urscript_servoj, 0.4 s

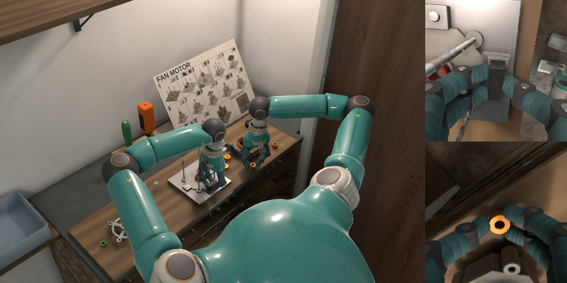R joints 97 87 -65 117 97 -85 -16, 460 -280 37, 1 3 -100, 34 94 3, 12, tips 0 -14 145, 12 15 146, -12 16 147. L joints 125 28 -80 93 -85 86 -77, 446 -95 56, 7 -1 -100, -98 -20 -7, 7, tips 0 12 144, 12 -12 146, -12 -12 146. Torso joints 371. Base. Camera -371 440 1046, 64 -42 -64, -56 -83 -1
servoj([1.6957, 1.5242, -1.1361, 2.0472, 1.6898, -1.4832, -0.2848]) # right
rq_move(230) # right
set_thumb([0.000, -0.014, 0.145]) # right
set_index([0.012, 0.015, 0.146]) # right
set_middle([-0.012, 0.016, 0.147]) # right
servoj([2.1879, 0.4825, -1.3899, 1.6155, -1.4900, 1.4929, -1.3363]) # left
rq_move(241) # left
set_thumb([0.000, 0.012, 0.144]) # left
set_index([0.012, -0.012, 0.146]) # left
set_middle([-0.012, -0.012, 0.146]) # left
set_torso([0.371])
set_base([0.000, 0.000, 0.0000])

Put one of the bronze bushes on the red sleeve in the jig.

servoj([1.6968, 1.5222, -1.1359, 2.0413, 1.6907, -1.4847, -0.2887]) # right
rq_move(255) # right
set_thumb([0.000, -0.005, 0.141]) # right
set_index([0.012, 0.009, 0.144]) # right
set_middle([-0.012, 0.008, 0.144]) # right
servoj([2.1656, 0.4743, -1.4082, 1.6164, -1.5107, 1.4739, -1.3263]) # left
rq_move(255) # left
set_thumb([0.000, -0.020, 0.124]) # left
set_index([0.012, 0.014, 0.132]) # left
set_middle([-0.012, 0.014, 0.132]) # left
